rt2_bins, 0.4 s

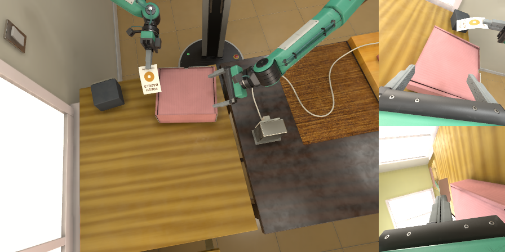R 597 -256 1075, 94 2 -33, -33 -3 -94, 0. L 680 17 1062, 6 -79 -61, -95 -23 20, 110. Base. Camera 1067 -4 1782, -31 -8 -95, -10 99 -5

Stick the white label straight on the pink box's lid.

0 134 213 124 119 142 111 255 128 128 128 128 128 128 0 128 128 128
